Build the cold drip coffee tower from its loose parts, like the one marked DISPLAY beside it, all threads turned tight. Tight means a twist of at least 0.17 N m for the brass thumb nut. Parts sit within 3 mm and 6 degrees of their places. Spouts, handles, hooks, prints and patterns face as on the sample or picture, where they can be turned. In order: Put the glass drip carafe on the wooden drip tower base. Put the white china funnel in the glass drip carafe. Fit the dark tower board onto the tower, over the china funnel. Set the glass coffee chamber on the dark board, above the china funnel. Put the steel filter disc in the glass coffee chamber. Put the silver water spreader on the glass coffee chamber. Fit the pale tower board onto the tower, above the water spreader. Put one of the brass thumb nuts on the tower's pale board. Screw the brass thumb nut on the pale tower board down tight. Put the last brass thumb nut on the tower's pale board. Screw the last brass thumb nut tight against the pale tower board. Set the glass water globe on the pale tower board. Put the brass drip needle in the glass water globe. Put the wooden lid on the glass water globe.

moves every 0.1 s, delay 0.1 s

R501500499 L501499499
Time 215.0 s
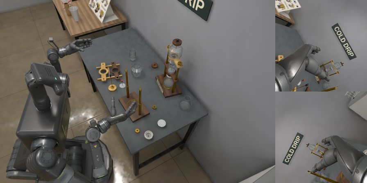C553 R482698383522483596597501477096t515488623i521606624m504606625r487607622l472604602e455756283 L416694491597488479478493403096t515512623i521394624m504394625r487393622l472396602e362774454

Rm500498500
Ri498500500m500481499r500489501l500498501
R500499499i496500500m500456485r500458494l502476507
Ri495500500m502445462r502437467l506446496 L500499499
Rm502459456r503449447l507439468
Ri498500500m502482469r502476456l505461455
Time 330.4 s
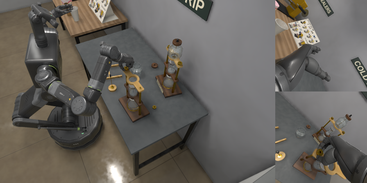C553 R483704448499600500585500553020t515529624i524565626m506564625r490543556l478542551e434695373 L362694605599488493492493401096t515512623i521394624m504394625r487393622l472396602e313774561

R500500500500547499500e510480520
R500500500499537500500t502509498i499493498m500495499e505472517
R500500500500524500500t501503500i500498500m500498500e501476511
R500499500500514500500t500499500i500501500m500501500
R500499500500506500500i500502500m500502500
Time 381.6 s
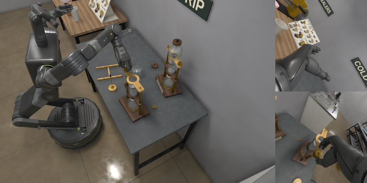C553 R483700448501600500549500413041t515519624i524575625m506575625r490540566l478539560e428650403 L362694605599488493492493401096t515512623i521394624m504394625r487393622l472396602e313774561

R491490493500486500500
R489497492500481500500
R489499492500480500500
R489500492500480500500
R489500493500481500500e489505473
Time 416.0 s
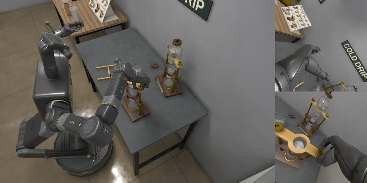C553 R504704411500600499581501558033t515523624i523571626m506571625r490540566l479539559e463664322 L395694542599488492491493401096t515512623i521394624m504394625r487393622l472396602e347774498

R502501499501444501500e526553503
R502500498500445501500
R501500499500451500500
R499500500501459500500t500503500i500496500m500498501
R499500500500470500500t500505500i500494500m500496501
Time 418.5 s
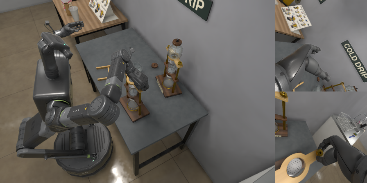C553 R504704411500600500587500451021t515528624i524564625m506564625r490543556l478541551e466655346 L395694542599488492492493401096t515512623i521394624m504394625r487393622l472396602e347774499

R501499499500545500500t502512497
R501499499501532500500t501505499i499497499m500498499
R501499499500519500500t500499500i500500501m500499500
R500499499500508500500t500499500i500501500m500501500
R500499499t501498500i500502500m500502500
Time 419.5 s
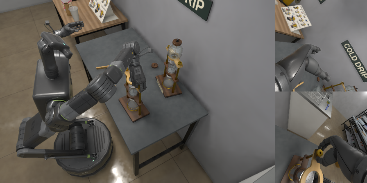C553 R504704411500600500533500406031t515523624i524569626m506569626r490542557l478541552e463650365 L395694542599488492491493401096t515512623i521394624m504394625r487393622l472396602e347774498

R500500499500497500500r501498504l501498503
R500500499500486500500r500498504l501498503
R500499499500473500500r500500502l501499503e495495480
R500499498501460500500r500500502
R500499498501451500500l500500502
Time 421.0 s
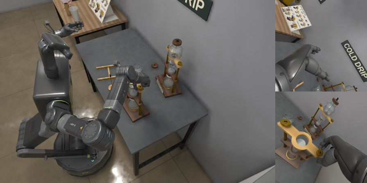C553 R504704411500600499570501571034t515522624i524571626m506571626r490540566l478539560e464668320 L395694542599488492491493401096t515512623i521394624m504394625r487393622l472396602e347774499

R501500499500446501500
R501500500500447500500
R501500500501454500500e518514524
R500500500501463500500t500504500i500495500m500496500
R499499500500472500500t500505500i500494500m500494500
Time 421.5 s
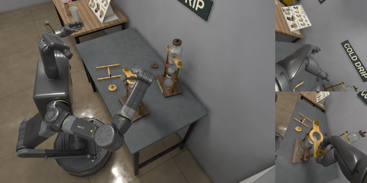C553 R504704411500600500489500599034t515522624i524571626m506571626r490540566l478539560e472680326 L395694542599488492491493401096t515512623i521394624m504394625r487393622l472396602e347774499

R500500499500481500500t500505500i500494500
R500500499t500505500m500496500
R500500499500499500500t500504499i500497499m500498499r500501499l500500499
R500500499500504500500t500508498i499494498m500496498r500500498l500500498
R500500499500509500500t501512497i499493498m500494498r500500497l501500497
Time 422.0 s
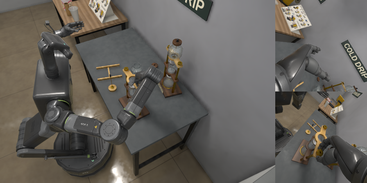C553 R504704411499600500461500592023t515527625i524565626m506566626r490540566l478539560e475682332 L395694542599488492491493401096t515512623i521394624m504394625r487393622l472396602e347774498

R500499499500519499500t501512497r500500497e493494485
R500499499499530499500t501512497i499493498r500500497l501501497
R500499499500542500500t502512497r500500497e482486474
R500499499500551500500m499494498r500500497l500500498
R500499499500554500500r500500497l500500498
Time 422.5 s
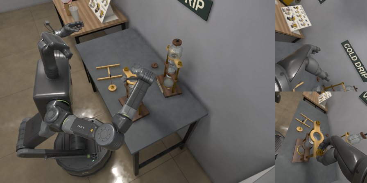C553 R504704411500600499500501600021t515529624i524564625m507565625r490540562l479540556e471679324 L395694542599488492491493401096t515512623i521394624m504394625r487393622l472396602e347774499

R500499500500554499500e482472492
R500499500500554500500m500495498r500501497l500501498
R500499500500554500500
R501499500500555500500e492464525
R500499500500556499500t501510497r499501499l500501498
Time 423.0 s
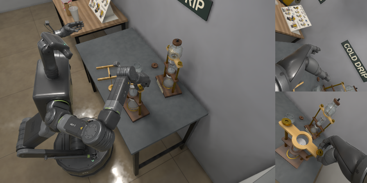C553 R504704411499600499581501559020t515529624i524564625m506564625r491541558l479541553e463665321 L395694542599488492491493401096t515512623i521394624m504394625r487393622l472396602e347774498

R500499500500557499500
R501499500500557500500r499501499e498471550
R501499499500557500500t502511497r500502499
R501499499500557500500t502513497e499482555
R501499499500557500500
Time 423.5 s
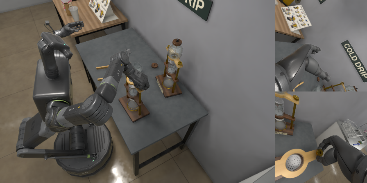C553 R504704411499600500595501467021t515528624i524563625m506564625r490542556l478542551e461650343 L395694542599488492492493401096t515512623i521394624m504394625r487393622l472396602e347774498

R501499499500556500500
R500499499500548500500e503502542
R500499499500539500500t502510498i499495499m500497499
R500499499500526500500t501504499i500498499m500499499
R500499499500515500500t500499500i500501500m500500499
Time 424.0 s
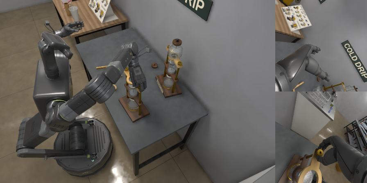C553 R504704412500600500536500407020t514528624i524564625m506564625r490543556l478542551e462648364 L395695543599488492491493401096t515512623i521394624m504394625r487393622l472396602e347774499

Rt500499500m500501500
Rt500498500i500502500m500502500
R500499499500500500500t500498500i500502500m500502500
Rt501495500i500505500m500505500r500499501l500500501
Rt501496500i500505500r500498504l500498504
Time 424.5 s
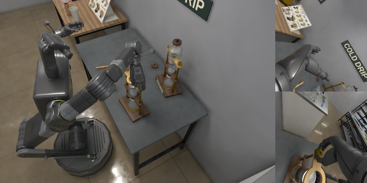C553 R504704412500600500523500403026t514525624i524566625m506567625r490543556l478542551e463649367 L395694542599488492491493401096t515512623i521394624m504394625r487393622l472396602e347774499

Rl500499503
Ri499502500r500499507l501498505
R500500499500494500500m500501500r500499505l500500503
R500500499500482500500r500499504l500500503
R501499498500469500500r500500502l500500502
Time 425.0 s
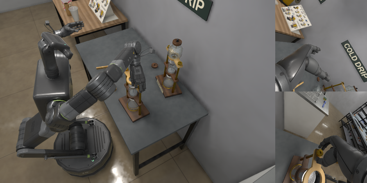C553 R504704412500600499528500404034t515522624i523571625m506571625r490540564l478540556e463649367 L395694543599488492491493401096t515512623i521394624m504394625r487393622l472396602e347774499

R500499498500457500500r500500502e495494466
R500499498500449501500
R500499499501446501500l501500501e496502452
R500500499501446500500
R500500499501446500500
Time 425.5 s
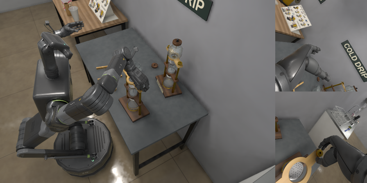C553 R504704411499600500588501453034t515522624i523571625m506571625r490540566l479540558e461648349 L395694542599488492491493401096t515512623i521394624m504394625r487393622l472396602e347774499

R500500499500446500500l500499501e501523450
R501500499500446500500
R500500499500446500500
R501500499501446501500e504533466
R501500499501446501500
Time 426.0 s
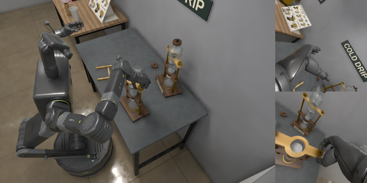C553 R504704411500600499590501544034t515522624i523571625m506571625r490540566l479539560e462660326 L395694542599488492491493401096t515512623i521394624m504394625r487393622l472396602e347774499

R501499499501446500500
R501500499500446500500
R501500499500445500500e517527507
R501500500500449501500
R500500500501456500500
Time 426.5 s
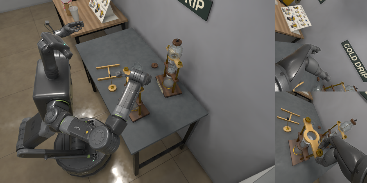C553 R504704411500600499518501598034t515522624i523571625m506571625r490540566l479539560e468676320 L395694542599488492491493401096t515512623i521394624m504394625r487393622l472396602e347774498

R500500500501466500500t500505500i500496500m500495500e513510519
R500500499500475500500
R500500500500484500500t500505500i500495500
Rt500504500i500495500m500496500
R500500499500501500500i500499500m500499500
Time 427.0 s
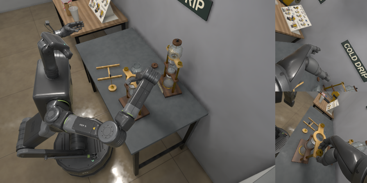C553 R504704411500600500471500596025t515527624i523567625m506567625r490540566l479539560e474681329 L395694542599488492491493401096t515512623i521394624m504394625r487393622l472396602e347774498

R500499499499505500500t501507498i500498499m500497499r500500498l500501498
R500499499499512500500t501510497i500497498m500496498r500500497l501500497
R500499499500523500500i499496498l501501497e490493484
R500499499500535499500t501510498i499495499m500495499r500500497l501501497
R499499499500546499500r500500497e480481477
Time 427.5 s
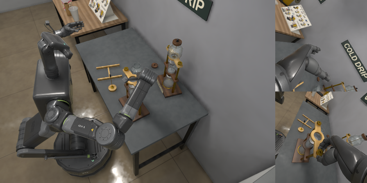C553 R504705411499600499494501600021t515529624i524566624m506565624r490540563l479540557e472680326 L396694542599488492491493401096t515512623i521394624m504394625r487393622l472396602e347774498

R499499500500553499500i499494499l500500498e477472482
R500499500501555500500t501510497m500495498r500500497l500500498
R500499500501554500500t501511497i499494499l500500498e482465503
R500499500500553500500r500501497l500501498
R500499500500554500500l500501498
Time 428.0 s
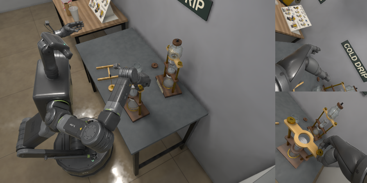C553 R504705411500600500574500568021t515529624i523565625m506564625r490540559l479540553e463667320 L395694542599488492491493401096t515512623i521394624m504394625r487393622l472396602e347774498

R501499500500556500500e493463537
R501499500500559500500r499501499l500501499
R501499500500560500500e496468555
R501499500500560499500
R501499499500560500500r500501499e499483559
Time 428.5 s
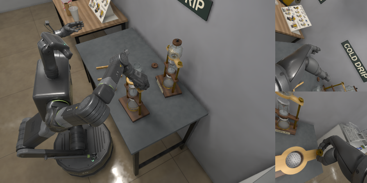C553 R504704411499600500597500475021t515529624i523565625m506564625r490541557l478542551e459649338 L395694543599488492492493401096t515512623i521394624m504394625r487393622l472396602e347774499

R501499499500560500500
R501499499500553500500
R501499499500543500500t502510498i500496499r500501499
R501499499500529501500t501504499i500498499m500498499
R501499499500516501500t501500500i500501500m500501500r500499500e501502515
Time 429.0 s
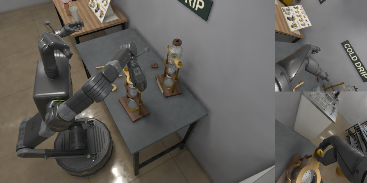C553 R504704411501600499542499409021t514528624i524564625m506564625r490543556l478542551e460646363 L395694543599488492491493401096t515512623i521394624m504394625r487393622l472396602e347774498

R501499499501507501500t500499500i500502500r500499500
R500499499t501499500i500503500m500502500
Rt500498500i500503500m500503500
Rt500496500i500505500m500505500r500500501
R500500499500500500500r500500503l500500503
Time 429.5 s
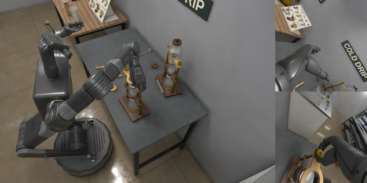C553 R504704411500600500533500406027t514525624i524568625m506567625r490542556l478542551e460646366 L395694542599488492491493401096t515512623i521394624m504394625r487393622l472396602e347774498

Rt501497500m500503500r500499503l501498505
R500500499500495500500t501499500r500499506l500499503
R500500499500482500500l501498504
R500500499500467500500l500499504
R500499499501453500500r500500502l501499503e495496461
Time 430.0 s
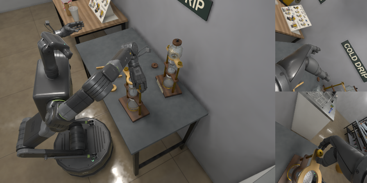C553 R504704411500600499547499412034t515522624i524571625m506571625r490541563l479540557e460646364 L395694543599488492491493401096t515512623i521394624m504394625r487393622l472396602e347774498

R500499499501444501500r500500502l500500502
R500499499500441500500r500500502
R500500499500441500500r500500502l500500501e500517443
R500500499500440500500
R500499499501441500500e502530447
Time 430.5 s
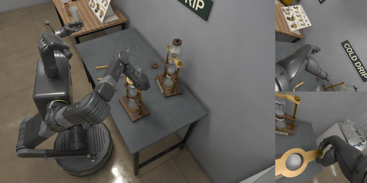C553 R504704411500600499599500489034t515522624i524571625m506571625r490540566l479539560e459649340 L395694542599488492491493401096t515512623i521394624m504394625r487393622l472396602e347774498

R501499499501442501500
R501500499501443501500
R501501499501444500500e516547477
R501500500501445500500e523554489
R502500499500444501500e530559504
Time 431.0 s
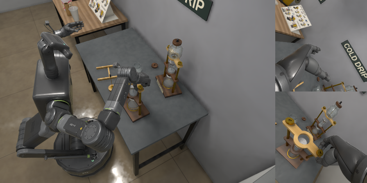C553 R504704411500600499563500578034t515522624i524571625m506571625r490540566l479539560e463667320 L395694542599488492491493401096t515512623i521394624m504394625r487393622l472396602e347774498

R502500499500443501500
R501501499501449501500
R499499500501458500500t500503500i500498500m500498500
R499500500500470500500t500505500i500496500m500496500
R499499500500479500500t500505500
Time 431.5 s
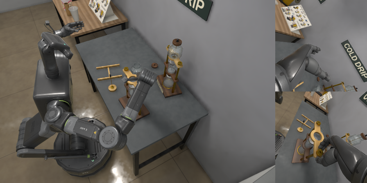C553 R504704411499600500484500599031t515524624i524570625m506570625r490540566l479539560e474686326 L396694542599488492491493401096t515512623i521394624m504394625r487393622l472396602e347774499

Rt500505500i500496500m500496500
R500500499500498500500t500501500i500498500m500499500
R500500499500504500500t500504499m500499500r500500499l500500499
R500499499500508500500t501508498i499498499m500498499r500500497l500500497
R500499500500518499500t501512496i499496498m500496498l501500497e493494487
